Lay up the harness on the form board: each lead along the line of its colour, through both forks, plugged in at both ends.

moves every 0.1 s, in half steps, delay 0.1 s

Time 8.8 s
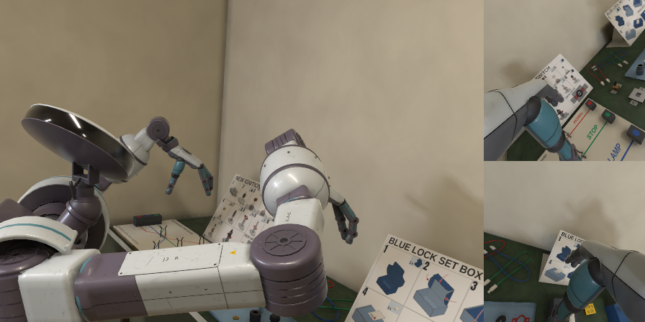C510 R560596555500600500598500518119t521486652i530630654m506630655e527575439 L461604689499600500402500482119t521514652i530370654m506370654e353627673

hold
R500496500 L500498500
R500488500e503510507 L500490500e507498501
R498478501e505516511 L500480500e509492501
R498472501e503508512 L500472500e509484501
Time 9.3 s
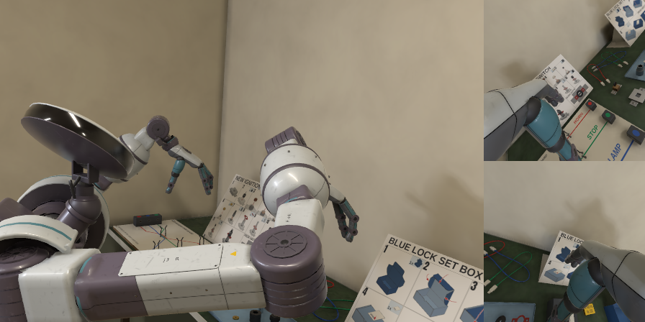C510 R560592555500600500598500519119t521486652i530630654m506630655e527577441 L461601689500600500402500482119t521514652i530370654m506370654e355626673

R499466498e500496511 L499466498500500500500e507474501
R499458498e498488512 L499456498e508468503
R500448500499500498500e497484514 L500448500e512462503
R500448500e497478514 L500448500e511460504
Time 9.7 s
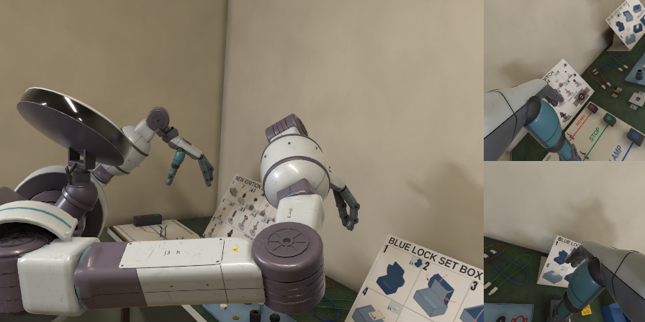C510 R560584555501600500598499518119t521486652i530630654m506630655e527574443 L461592689500600500402500482119t521514652i530370654m506370654e357619674

R501456502e496476511 L500456500e505464502
R500462500e497476508 L500462500e503466501
R500460500e497474508 L500460500e504466500
R500458500e497472508 L500458500e504464500
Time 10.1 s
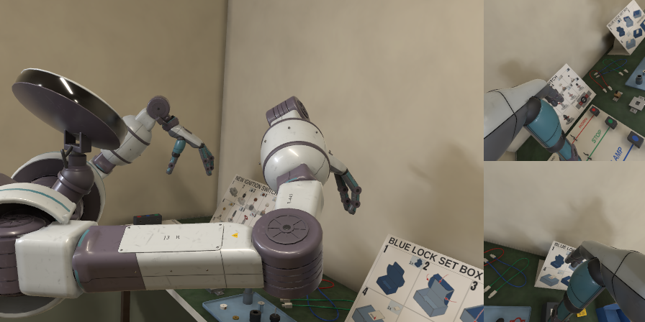C510 R560574555501600500598499519119t521486652i530630654m506630655e526569446 L461583689500600500402500482119t521514652i530370654m506370654e358611674

R500454500e494470507 L502456499e503460501
R500456500e496468506 L500456500e503460501
R500456500e494468507 L500454500e503462501
R498454501e494468507 L500452500501500497500e503460501
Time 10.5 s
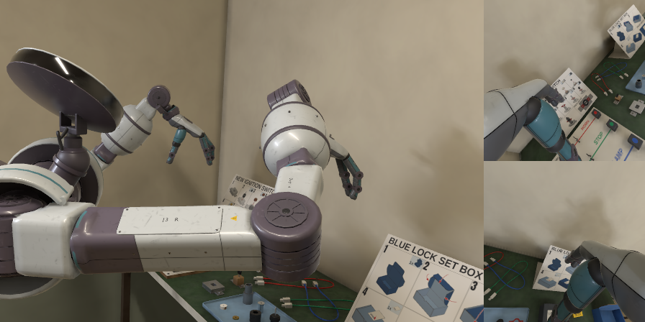C510 R560563555501600500598499518119t521486652i530630654m506630655e525562447 L461572689500600500402500481119t521514652i530370654m506370654e359602674

R498456501e494468507 L500456500e503462501
R500462500e495472504 L500464500e502466499
R500460500e493470505 L500462500e502464499
R500454500e493464505 L500456500e503458501
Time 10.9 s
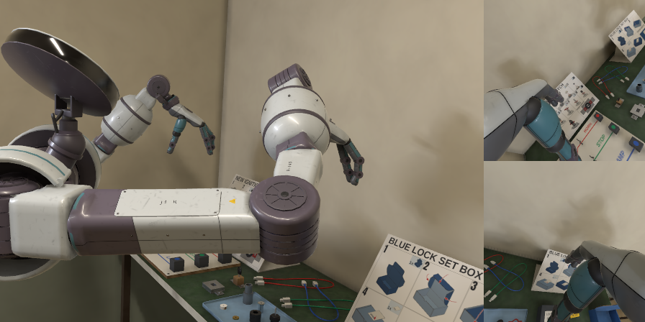C510 R559554555501600500598499519119t521486652i530630654m506630655e524555449 L461563689501600501402501481119t521514652i530370654m506370654e360594674

R500460500e493468503 L500460500e503462501
R499464498e492472501 L500464500e502466499
R498460501501500497500e490468502 L500462500e501464497
R498454501e488462503 L500456500e499458498
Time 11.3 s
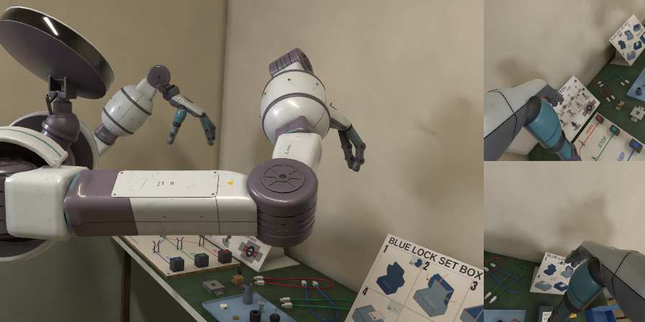C510 R559546555502600500598498518119t521486652i530630654m506630655e522548449 L461555689501600501402501481119t521514652i530370654m506370654e360586674

R498454501e487462506 L499454498e499456498
R499454498e485462506 L499452498e499454498
R500456500e483462505 L500454500e497454499
R500458500e481462506 L500458500e495456498
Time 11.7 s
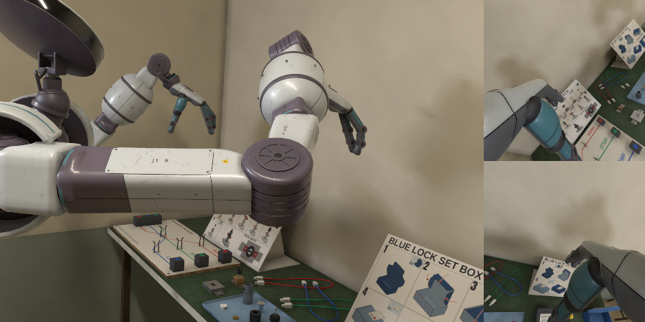C510 R559536555502600500598498519119t521486652i530630654m506630655e519539451 L460545689501600501402501481119t521514652i530370654m506370654e360575674

R500464500e479466507 L500462500e495458498
R502470499e476472506 L502466499e494460496
R503480501499500503500e476478506 L502476499e493466494
R503492501e482492508 L503488501498500501500e498478496
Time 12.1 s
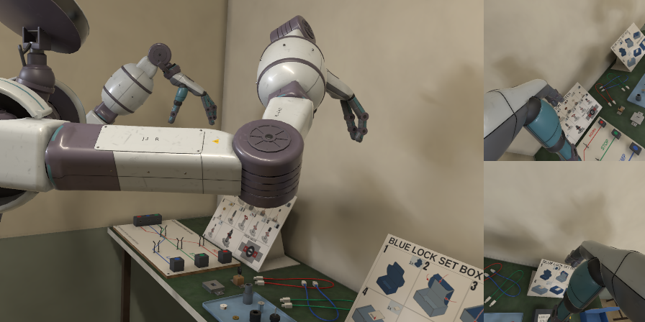C510 R559529555501600500598499518119t521486652i530630654m506630655e514533452 L461538689501600501402501481119t521514652i530370654m506370654e359567673

R504506500e491512510 L503500501499500503500e504492498
R505510502e499518507 L504504500
R503500501500500500500
L500494500
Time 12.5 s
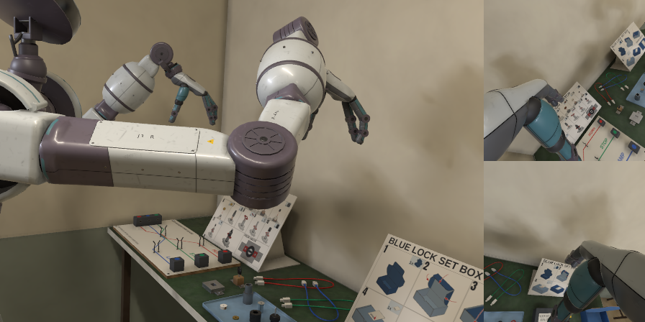C510 R560531555500600500598500519119t521486652i530630654m506630655e513535453 L461539689499600500402499481119t521514652i530370654m506370654e359566673

hold
hold
Lm500501500
Li497500500m500518500
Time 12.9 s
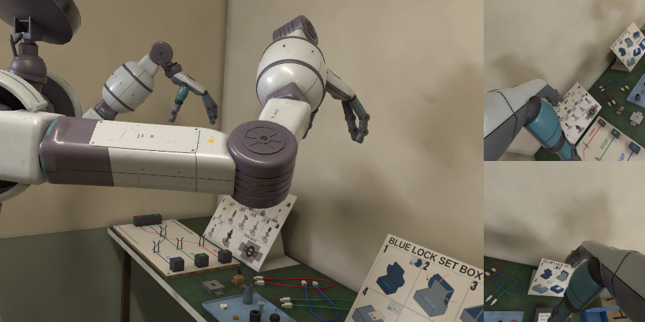C510 R560530555500600500598500519119t521486652i530630654m506630655e513535453 L461538689499600500402499481119t521514652i530370654m506370654e359566673

Li494500500m501556481
Li493500499m502566457
Li495500499m502550443
Lm502520459
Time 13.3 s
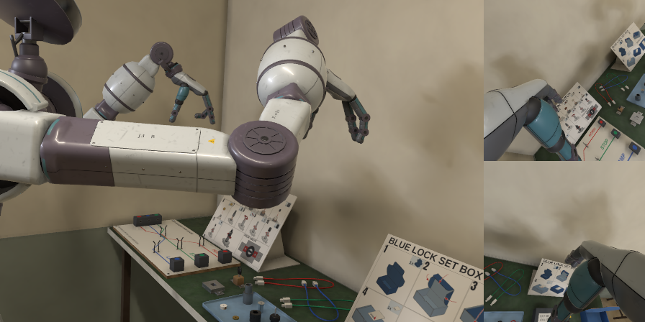C510 R560530555500600500598500519119t521486652i530630654m506630655e513535453 L461538689499600500402499481086t521514652i522371653m508443604e359566673

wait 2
Lm500501498
hold
Ri499500500m500495500
Ri496500500m500471496
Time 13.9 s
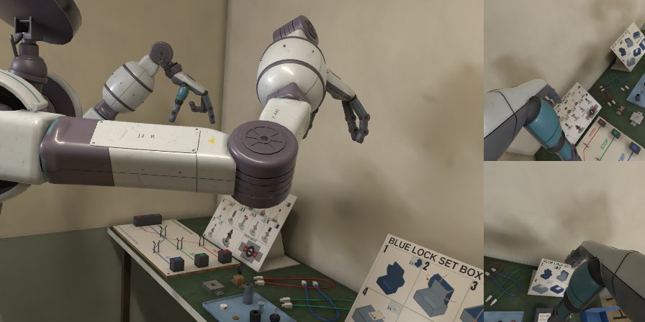C510 R560530555500600500598500519119t521486652i530630654m506629654e513535453 L461538689499600500402499481085t521514652i522371653m508446593e359566673

Ri494500499m501438475
Ri493500499m502438452
Rm502461449
Rm502485469
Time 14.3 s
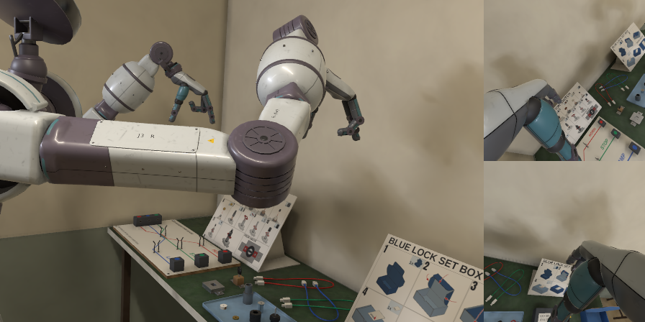C510 R560530555500600500598500519088t521486652i522629653m508559609e513535453 L461538689499600500402500481085t521514652i522371653m508446593e359566673

Rm501496489
Rm500498493
hold
Rt500502501i500491502 L501502497t500498501i499509502
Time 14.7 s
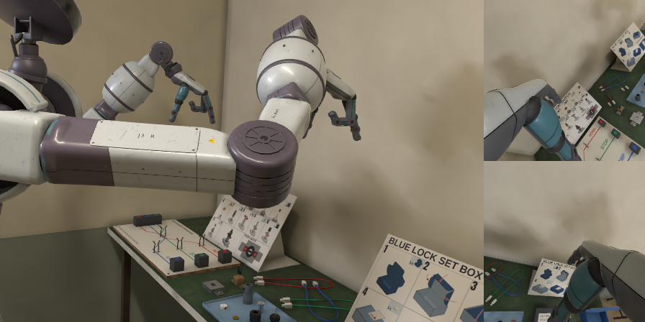C510 R560530555500600500598500519086t521486652i522630653m508555595e513535453 L461538689499600500402500481085t521514652i522371653m508446593e359566673

Rt500505501i500487502 L503512486497502499500t500495501i499513502
Rt500508501i500486501 L505528472497502497500t500492501i500514501
Rt500511501i500489500 L506544454494504496500t500490501i500512500
Rt500512501i500490500 L509558440491504495500t500488501i500510500
